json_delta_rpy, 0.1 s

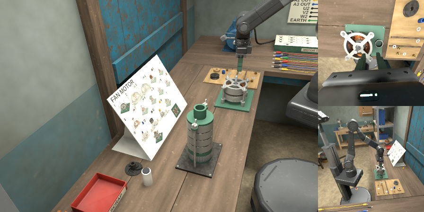R 421 128 169, 0 0 -100, 49 -87 0, 31. Base. Camera -145 1156 726, 63 -54 -56, -69 -72 -9

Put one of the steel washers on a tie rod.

{"arm": {"position": {"x": 5.7, "y": -18.0, "z": -13.3}, "rotation": {"roll": 0.1, "pitch": 0.1, "yaw": 3.7}}}
